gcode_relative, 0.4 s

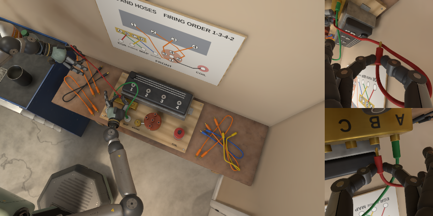R 732 -195 114, 91 29 -30, -27 96 10, 5, tips 0 -11 143, 23 78 145, 0 11 147, -23 78 145. L 807 21 276, 40 -64 -66, 83 55 -4, 4, tips 0 11 143, 23 -78 145, 0 -11 146, -23 -77 146. Base. Camera 430 -578 1309, 27 12 -96, 39 -92 0

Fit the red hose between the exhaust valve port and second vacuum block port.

T1 G91 G1 X-0.7 Y-0.4 Z-6.8 A0.0 B0.0 C0.0 S0.0
T2 G91 G1 X0.0 Y0.0 Z0.0 A0.0 B0.0 C0.0 S0.0
